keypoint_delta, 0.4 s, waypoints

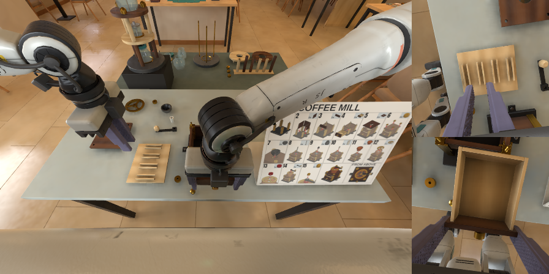R 26 413 130, 0 100 0, 100 0 -1, 105. L -231 361 237, 0 100 0, 1 0 100, 22. Base. Head 0 54. Camera 539, 0 81 58, 100 0 0

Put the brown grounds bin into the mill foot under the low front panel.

R500530499510500501490501501 L500500500
